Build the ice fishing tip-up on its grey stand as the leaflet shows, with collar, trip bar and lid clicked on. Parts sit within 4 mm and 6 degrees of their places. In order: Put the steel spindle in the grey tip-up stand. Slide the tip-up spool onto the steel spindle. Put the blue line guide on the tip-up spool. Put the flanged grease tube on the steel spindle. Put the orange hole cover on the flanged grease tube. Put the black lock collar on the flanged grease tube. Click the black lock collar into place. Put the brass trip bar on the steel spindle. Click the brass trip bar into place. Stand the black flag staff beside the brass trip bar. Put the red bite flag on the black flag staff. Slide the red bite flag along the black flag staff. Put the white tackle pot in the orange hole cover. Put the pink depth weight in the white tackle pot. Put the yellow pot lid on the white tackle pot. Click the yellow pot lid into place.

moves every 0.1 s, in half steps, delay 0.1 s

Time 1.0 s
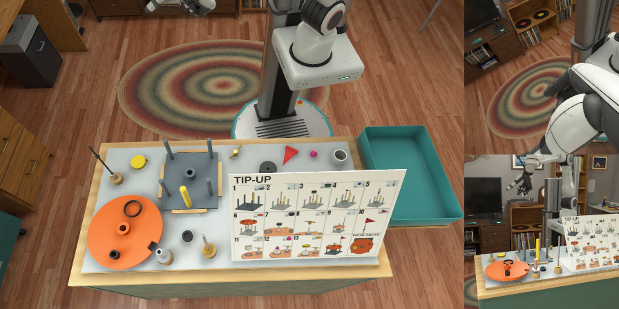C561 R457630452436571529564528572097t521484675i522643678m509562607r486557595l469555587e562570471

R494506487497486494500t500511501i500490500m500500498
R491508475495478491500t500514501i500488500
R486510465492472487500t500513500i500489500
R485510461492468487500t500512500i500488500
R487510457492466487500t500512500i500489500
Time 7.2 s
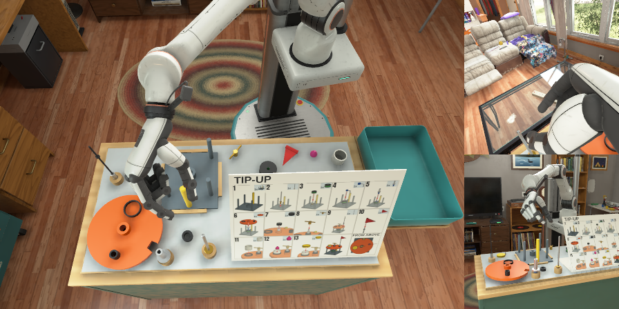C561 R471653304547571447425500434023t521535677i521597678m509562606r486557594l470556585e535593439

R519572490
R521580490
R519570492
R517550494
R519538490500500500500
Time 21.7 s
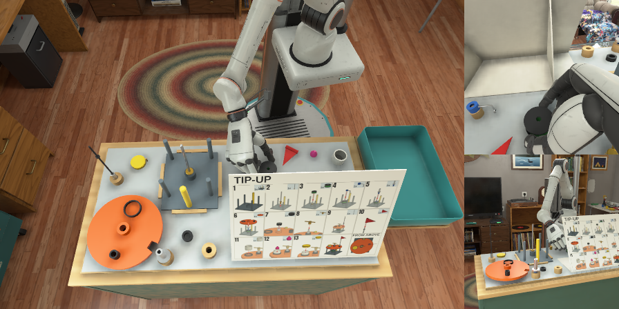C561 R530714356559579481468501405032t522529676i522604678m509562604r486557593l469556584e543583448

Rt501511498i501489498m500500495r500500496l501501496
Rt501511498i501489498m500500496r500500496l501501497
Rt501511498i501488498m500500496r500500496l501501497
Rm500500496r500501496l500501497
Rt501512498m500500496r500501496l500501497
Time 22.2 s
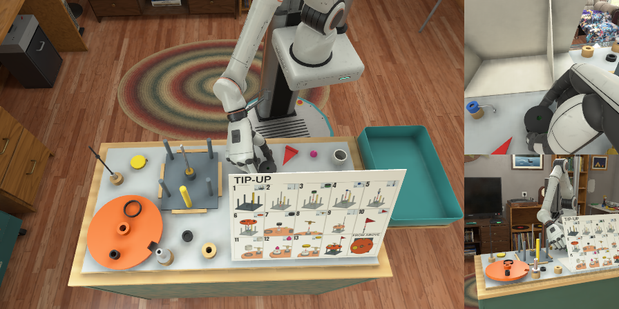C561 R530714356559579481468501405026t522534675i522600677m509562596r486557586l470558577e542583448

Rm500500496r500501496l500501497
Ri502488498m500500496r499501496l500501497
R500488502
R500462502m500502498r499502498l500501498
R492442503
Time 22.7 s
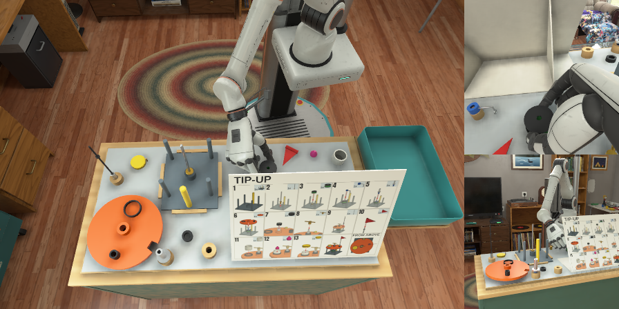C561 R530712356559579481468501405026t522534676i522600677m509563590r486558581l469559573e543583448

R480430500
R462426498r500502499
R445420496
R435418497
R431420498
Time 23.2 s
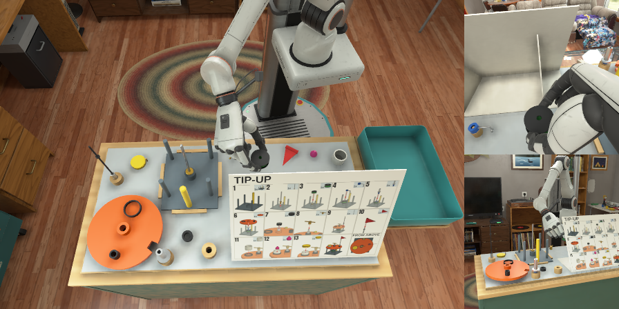C561 R520692355558579480468500405027t522534676i522600677m509564589r486561579l469560572e548577456

R429420496
R427424494
R427432496
R429438496
R433446498
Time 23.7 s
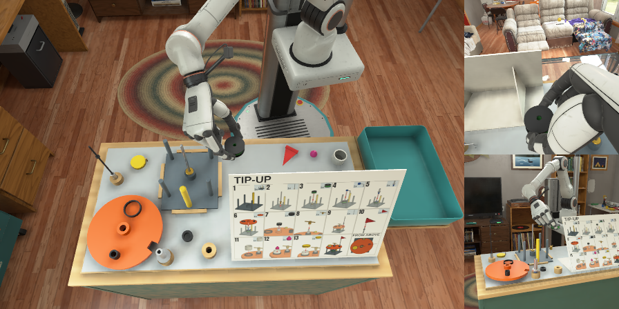C561 R498670354559579481468501405027t522534676i522600677m509564589r486561579l469560572e543579457

R433454498
R437462497
R439466497
R441472499
R441478499
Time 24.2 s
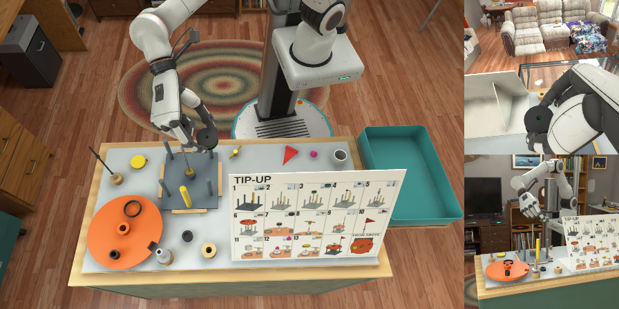C561 R482660353559579481468501405027t522534676i522600677m509564589r486561579l469560572e536584455

R443482499
R449484498
R458490499
R468498500
R480512502
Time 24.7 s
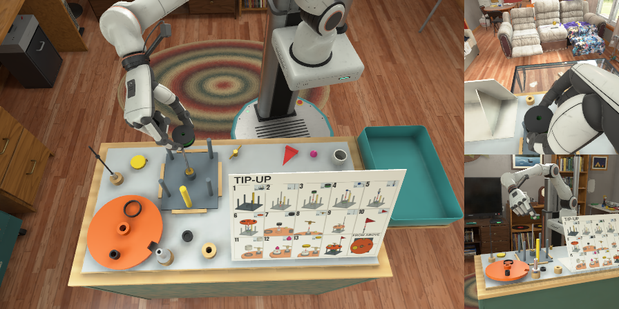C561 R468656351559579481468501405027t522534676i522600677m509564589r486561579l469560572e525592452

R488528501
R496532502
Rt503512498i501488498
hold
R500500504
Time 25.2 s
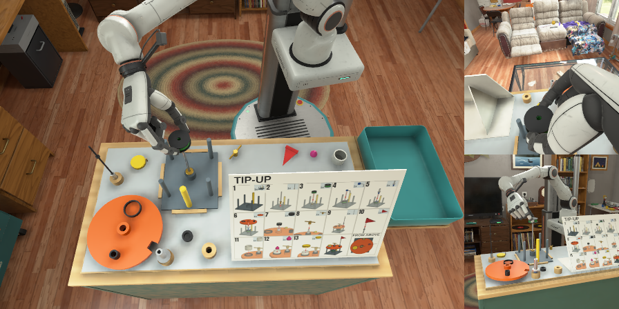C561 R465660351559579481468501405027t523534676i522600677m509564589r486561579l469560572e522595451

hold
R502504504t500511498
R503508506498500502500
R503512506
R503514506
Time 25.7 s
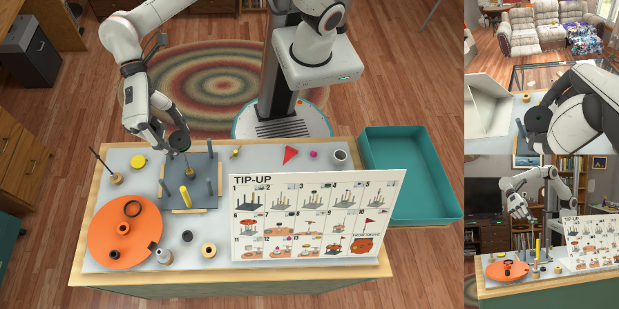C561 R465662352558579480468500405027t522534676i522600677m509564589r486561579l469560572e522595451

R502514504
R502514504
R502510504
R502506504
hold
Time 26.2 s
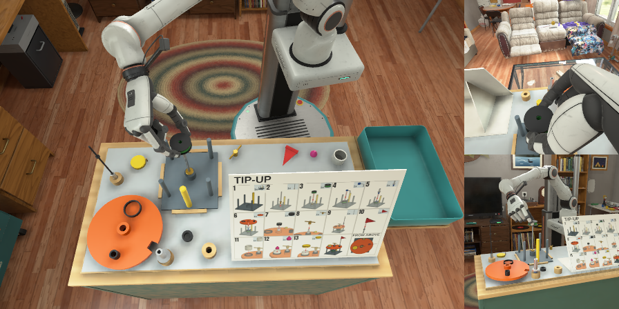C561 R465665352558579480468500405027t522534676i522600677m509564589r486561579l469560572e522595451

hold
hold
R500526504
R500552504
R502576504
R502582502
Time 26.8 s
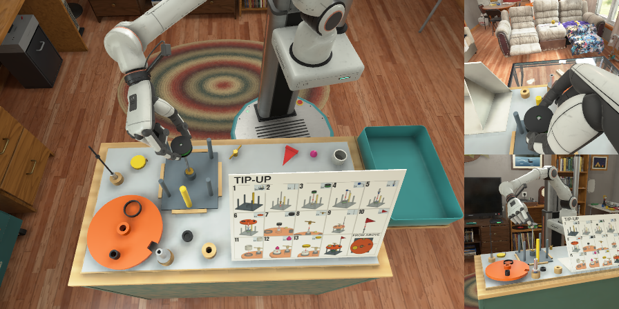C561 R465671352558579480468500405027t522534676i522600677m509564589r486561579l469560572e521597450

R502590504
R502588504
R502588504
R502580504
R502562504
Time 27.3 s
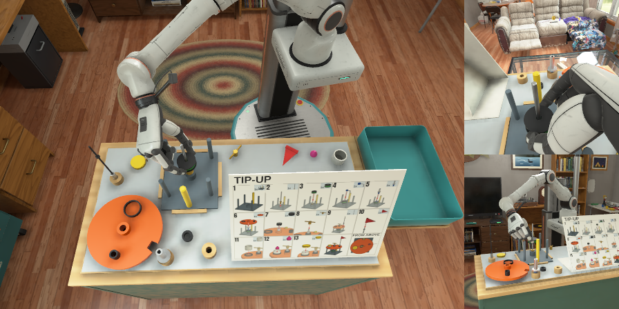C561 R465694352558579480468500405027t522534676i522600677m509564589r486561579l469560572e516604447

R500540504
R500518504
hold
R503502506
R502502504
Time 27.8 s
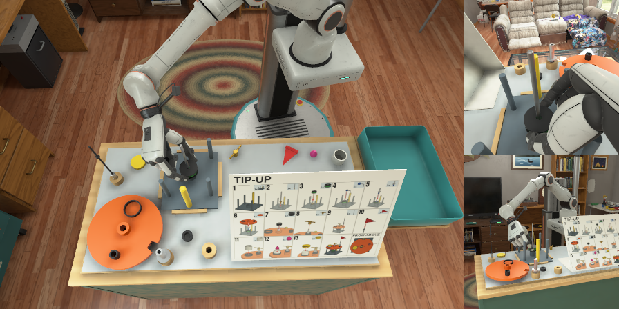C561 R465704352558579480468500405026t522534676i522600678m509564589r486561579l469560572e514608446

Rt501508499i501490498
Rt500503500i500497500
Rt500499500i500501500
Rt500499500i500501500
Rt500498500i500501500
Rt500498500i500502500
Rt500493500i500506500m500499502r500499502l500499502
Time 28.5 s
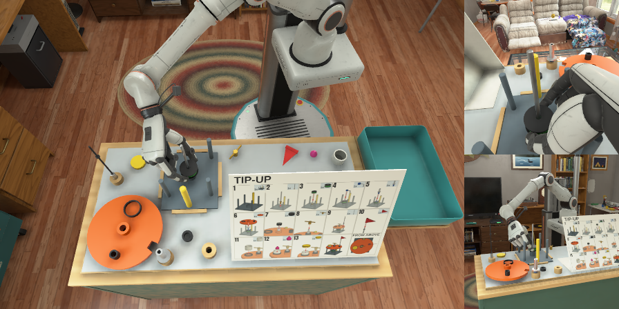C561 R465704352558579480468500405030t522532676i522602678m509564589r486561579l469560572e514608446

Rt499493500i499508500m500499508
Rm500499508r500497508l500498505
Rt499497500i499502500m500500509r500498506l501497508
Rm500499507l501498505
Ri500499500m500499506r500500503
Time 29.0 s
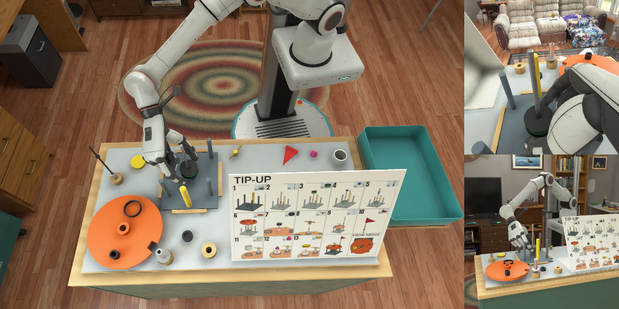C561 R465704352558579480468500405041t521524676i521610678m509563600r486558587l469556579e514608446

Rm500499504r500500503l501500502
Rr500500503
Rr500500503l501500502
R500496504t500498500i500502500r500500503l500500502
R495476507r500500503l500500502
R487452508t500503500i500497500r500499502l500499502
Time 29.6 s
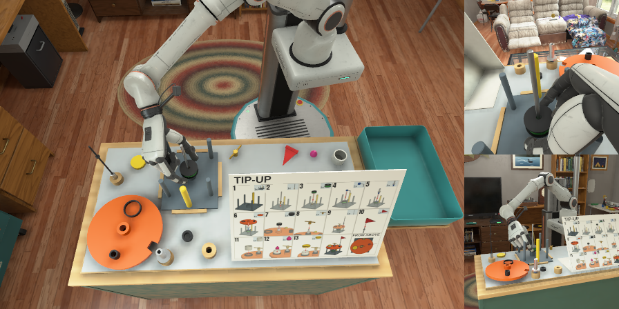C561 R465704352558579480468500405041t521523676i521610678m509562605r486558592l470556583e514608446

R485432508t500510500i500491500l501499501
R489424509t500512500i500488500
R503410506t500502500i500498500
R521404504500498498500t501506499i501494499m500500497r500501497l500501498
R538406502t500502500i500497500m500500501r500501500l500501500
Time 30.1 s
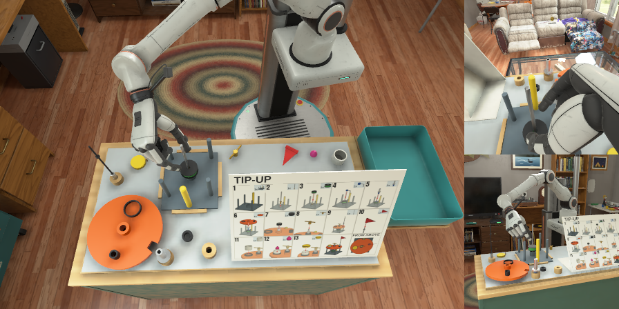C561 R463685353558579480468500405028t521532676i521602678m509562605r486557594l470555585e517602449

R551412502500498498500t500502501m500500501r500500501l500500501
R565434503500498496500
R573458504t501507499i501492499m500501497r500500497l500500498
R579478503500498496500t500502500i500498500m500501500r499500500l501500500
R585484500499498494500t500499500i500501500r500500501
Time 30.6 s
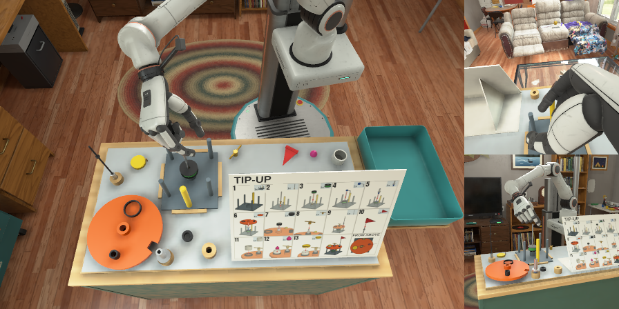C561 R477665353559578480468500405022t522536676i522597678m509562604r486557593l470556584e530588453

R589492502499498494500
R591496503500498496500
R595498503500498496500
R597498501499498494500
R601500502
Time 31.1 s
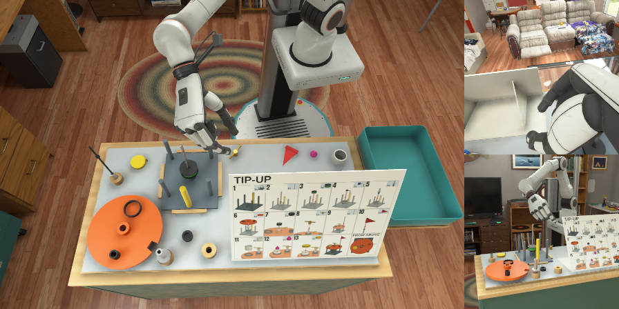C561 R501663352562576480469500405024t521535676i522598678m509562605r486557594l470555585e545578458

R605502502500498496500
R607506502499498494500
R607512502
R599518503500498496500
R593528503500498496500
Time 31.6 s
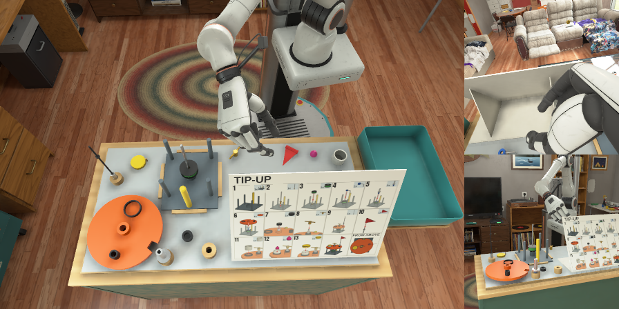C561 R533664351565573480470501405024t521535676i522598678m509562605r486557594l470555585e562571465

R577550503500498496500
R563572503500498496500
R547592503500500496500
R533602504
R527602503500500498500
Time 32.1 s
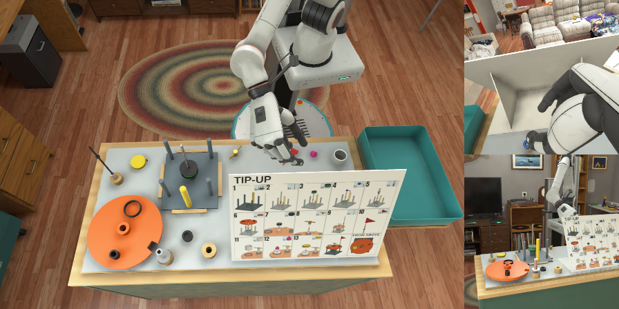C561 R551682351568571481471502404024t521535676i522598678m509562605r486557594l470555585e560573460

R526600501
R526576499
R526552499
R516526500
hold
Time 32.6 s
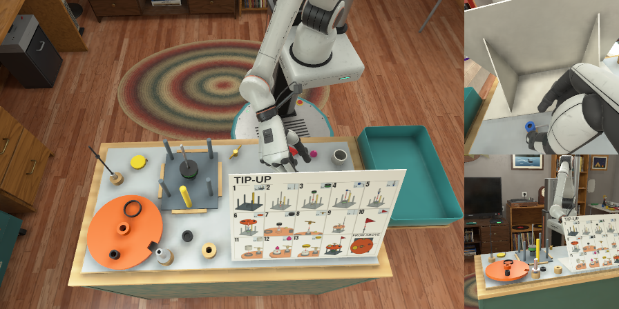C561 R558702350569570481472502404024t521535676i522598678m509562605r486557594l470555585e555577450

hold
hold
hold
R506510499498498500500
R513520494
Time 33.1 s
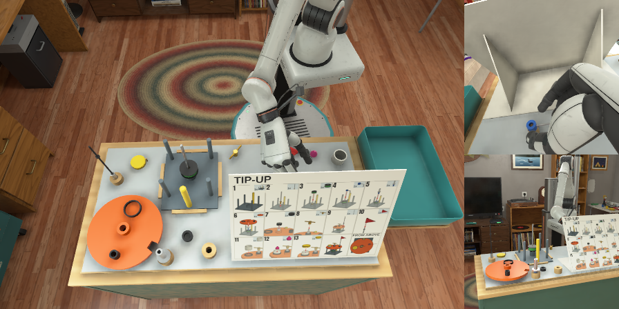C561 R559703350568570481472501404024t521535676i522598678m509562605r486557594l470555585e555578449

R519526494498498500500
R521526493498498500500
R522524497
R514516498
R508508501
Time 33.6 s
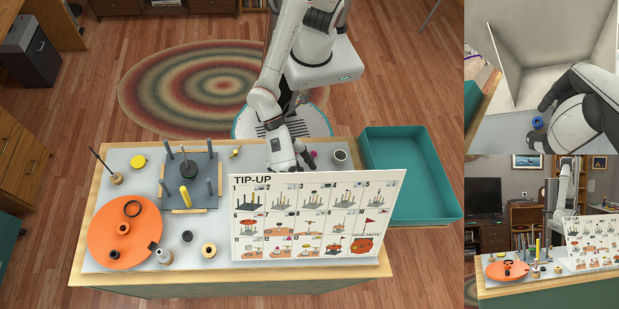C561 R563709348569570481473500404024t521535676i522598678m509562605r486557594l470555585e554580444

hold
hold
Rt500502500i499499500
Rt500504500i499497500
Rt500504500i500496500
Rt500504500i500496500
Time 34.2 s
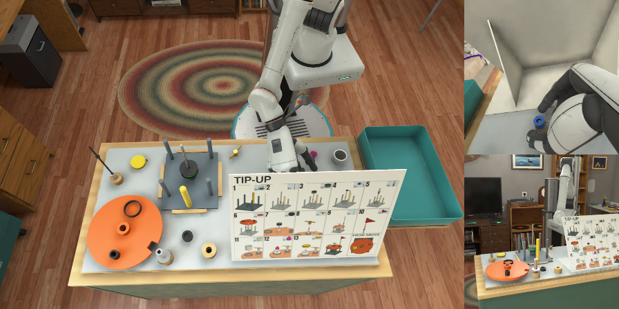C561 R564709348569570481473500404020t522538676i521597678m509562605r486557594l470555585e554580444

Rt500503500i500496500
Rt500503500i500496500
Rt500501500i500498500
Rt500505499i500495499m500500498r500500497l500500498
Rt499500500i500499500m500500501r499500500l499500500
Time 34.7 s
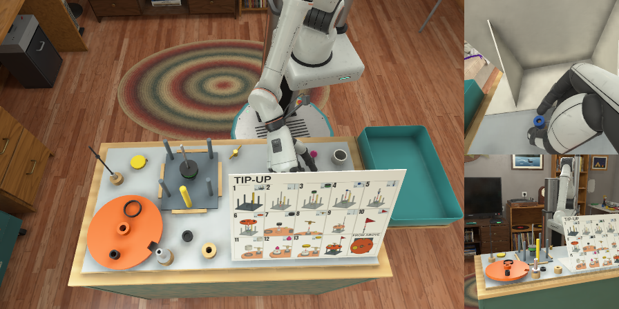C561 R564709348569570481473500404014t522542676i522592678m509562605r486557594l470555585e554580444

Rt500503499i500496499m500500499r500500499l500500499
Rt500499501i500500501m499500501r500500501l500500501
Rt500502501i500497501r500500501
Rt500503501i500497501m500500501
Rt500505500i500494500
Rt500506500i501493500
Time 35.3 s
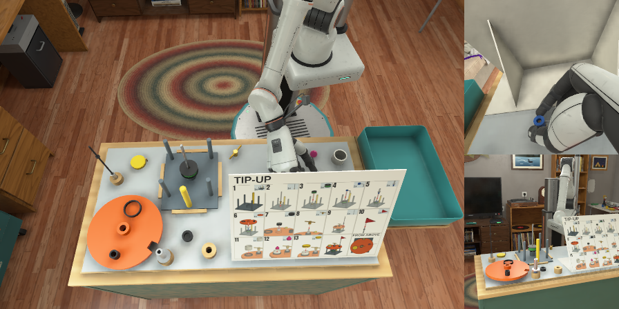C561 R564709348569570481473500404007t522546677i522587679m509562605r486557594l469555585e554580444

Rt500502499i501497499
Rt500506498i501494498m500500498r500500498l501500498
Rt501510497i501491497m500499495r500500496l501501496
Ri501491497r500500496
Ri501490497m500500495r500500496l501501496
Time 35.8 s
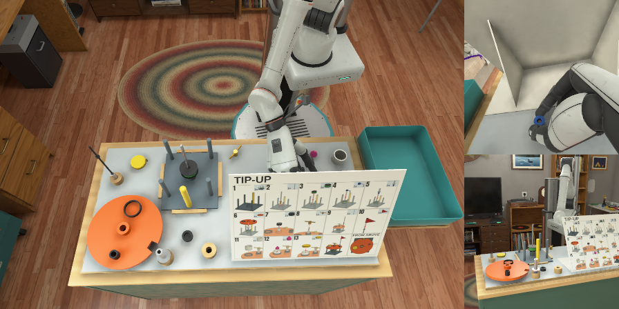C561 R564709348569570481473500404004t521547677i523584679m509562602r486557591l470556582e554580444

Rm500500495r500500496l501501497
Rt501510497r500501496l501501497
Rm500500496r500501496l500501497
R500496504m500500496r500501496l500501497
R498476504
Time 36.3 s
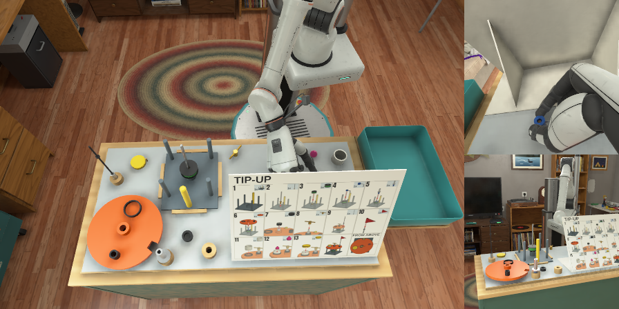C561 R564709348569570481473500404004t522548676i522584678m509562595r486558585l470558576e554580444

R496454504t501509498m500500496r500501496l500501497
R489444507
R478448515m500501497r499502498l500501498
R455454525
R432458536
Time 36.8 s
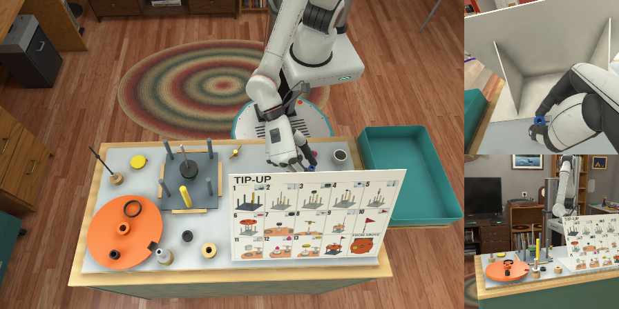C561 R560697350568570481473500404004t521547677i522584678m509563590r486560580l469559573e558576452

R418460540500502498500m500501499r500502499
R410458539
R405454535502500500500
R403456529502500500500
R402456523
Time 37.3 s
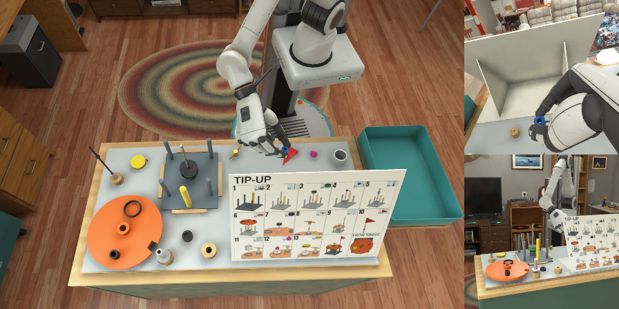C561 R537685359568570479471500404005t521547677i522584678m510564589r486561579l469560572e556574461

R401458518500502500500
R402458509
R404460503
R409464497502500502500
R416468492502502502500
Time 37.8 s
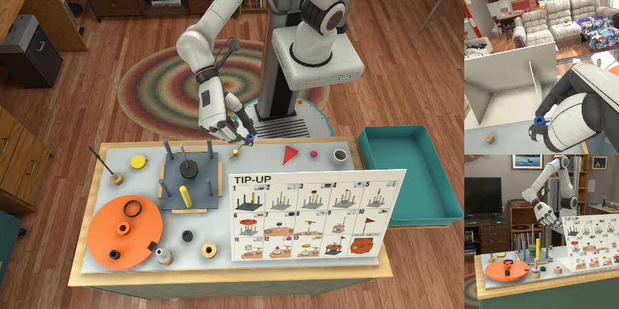C561 R511673362568570479470500405005t521547677i522584678m510564589r486561579l469560572e547576461

R424470491
R426472490498502500500
R432474488
R434474486500502500500
R440476485
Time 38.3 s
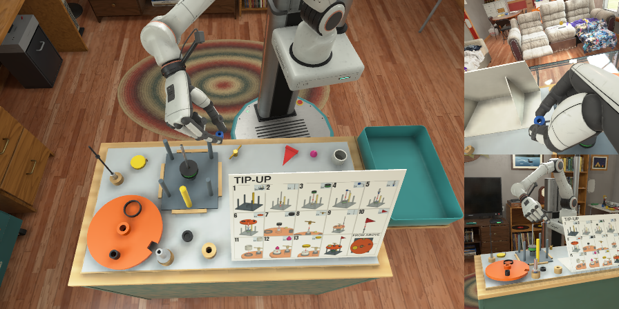C561 R490665359568570478469501405005t521547677i522584678m510564589r486561579l469560572e536582458

R442478487
R446480486498502502500
R448480486498504502500
R452480487
R454484489
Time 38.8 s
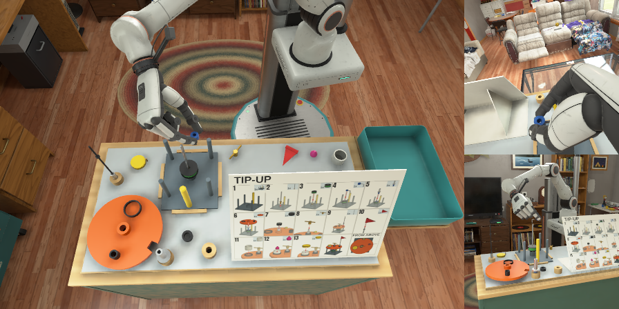C561 R474659354567571478467501406005t521547677i522584678m510564589r486561579l469560572e526591454

R463492490
R471502491
R481518496
R490530499
R496522502
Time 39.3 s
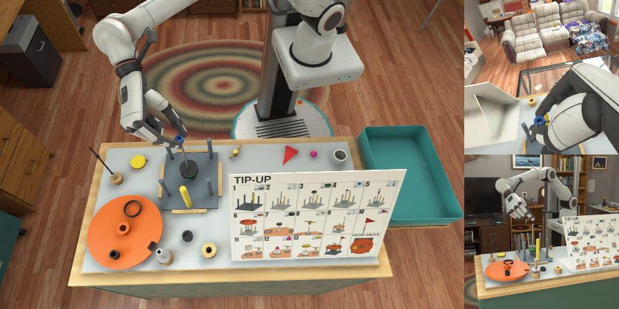C561 R465660351567571478467501406005t521547677i522584678m510564589r486561579l469560572e519599450

hold
R502500504
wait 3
R502500504
hold
hold
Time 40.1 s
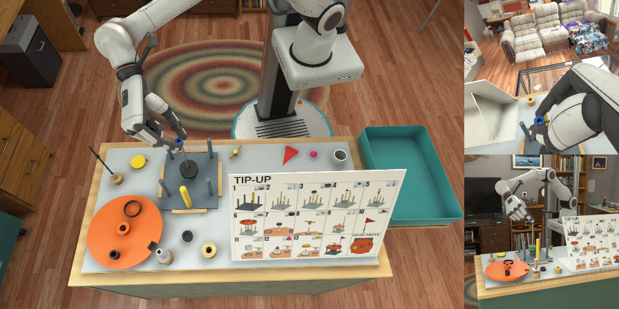C561 R465661351567571477467501406005t521547677i522584678m510564589r486561579l469560572e518600450

R505504505500502500500
R507508507
R505510505
R502512504
R502514504
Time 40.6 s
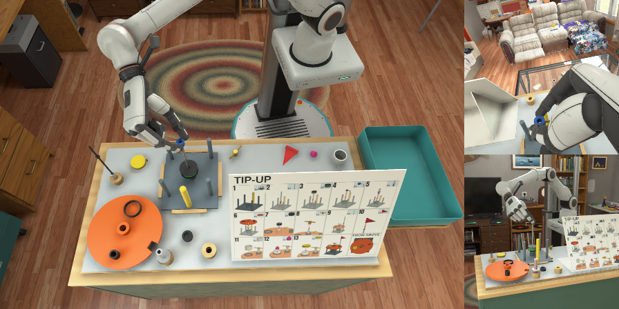C561 R465664351567571476466501406005t521547677i522584678m510564589r486561579l469560572e519599450

R502512504
R502508504
hold
hold
hold
R502528504500498500500
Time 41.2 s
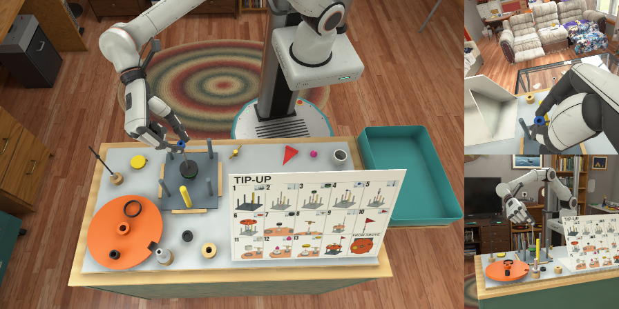C561 R465665351567571476466501406005t521547677i522584678m510564589r486561579l469560572e519599450

R502560504
R502586502500496500500
R502592502500496500500
R502594504500496500500
R502590504500496500500t502510497i501491497
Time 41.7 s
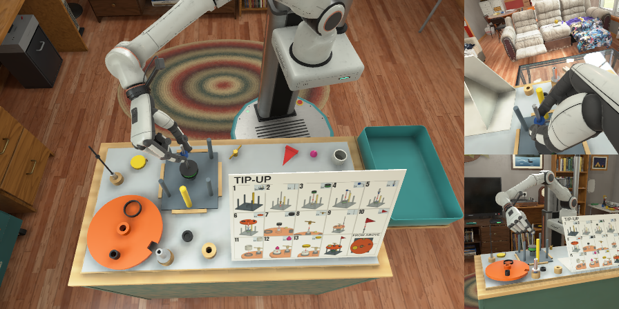C561 R465681351567571479469501405005t521547677i522584678m510564589r486561579l469560572e515605448

R500568504
R502546504
R502522504
hold
hold
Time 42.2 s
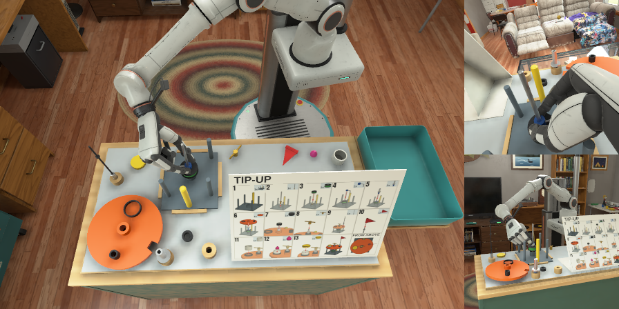C561 R466698351568570480470501404004t522548676i522584678m510564589r486561579l469560572e511613446

hold
Rt501504499i501495499
Rt501500500i500499500
Rt500499500i500501500
Rt500499500i500501500
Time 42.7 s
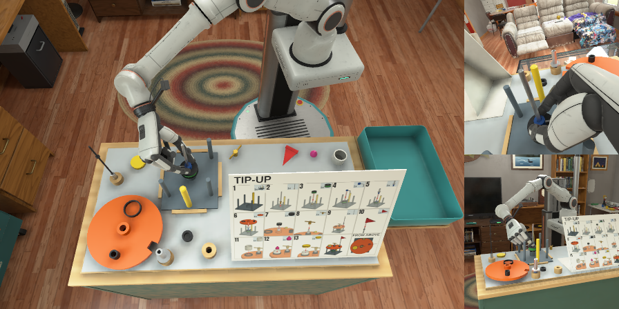C561 R466697352568571480470501405006t522547677i522585679m510564589r486561579l469560572e511612446

Rt500498500i500502500
Rt500497500i499503500
Rt500492500i499510499m500498506r500497504l501497503
Rt499493500i499510499m500499506r500496505l500498504
Ri499509499m499499511r500497509l501498508
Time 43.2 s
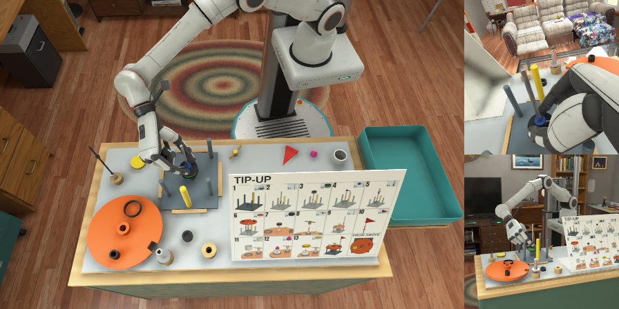C561 R466697352568571480470501405012t522543677i522590678m510563590r486560581l469559573e511612446

Ri499501500m499500506r500499507l500499505
Ri500498500m499501505r500500506
Rm500500503r500500503l500500502
Ri500497500m500500503r500500503l501500502
Rm500500503r500500503l501500502
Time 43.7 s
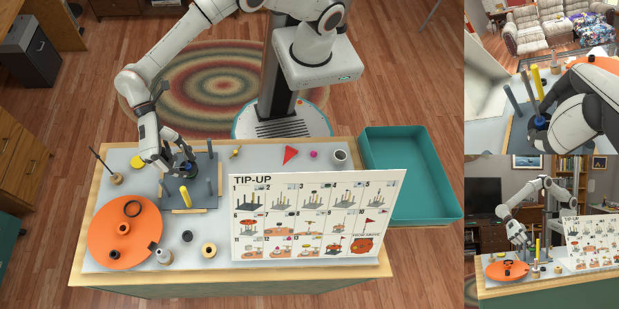C561 R466698352568571480470501405020t522538677i521597678m509562601r486557591l469556581e511612446

Rm500500503r500500502l501500502
R496488504t500499500i500501500m500500503
R489466507l500499502
R481444510t500497500i500502500
R479430509
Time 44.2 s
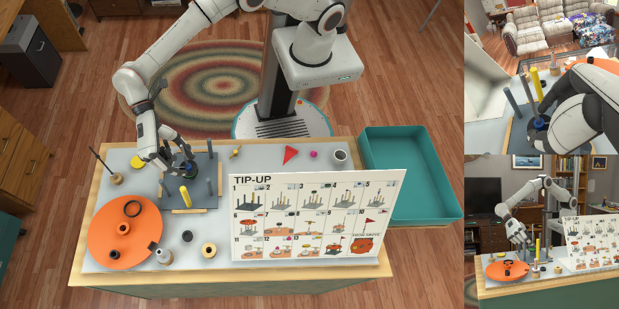C561 R464693352568571480470501405020t521537677i522597678m509562605r486557594l470555584e511611447

R482418502i500501500
R489406495502502502500l501500500
R495402489506506501500
R498406480506508501500
R497422470508510503500
